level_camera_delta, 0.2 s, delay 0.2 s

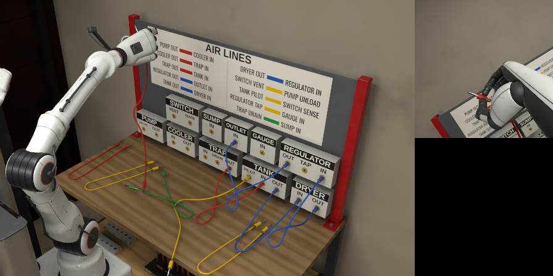R -242 561 1595, -9 25 96, 93 -32 18, 0, tips 25 51 154, 26 79 156, 9 64 89, -14 62 79, -31 60 72. Base. Camera 1251, 0 53 85, 100 0 0

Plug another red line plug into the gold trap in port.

R504458477496507504500t501514494i503487492m500500500r499500500l500500500 B500500500
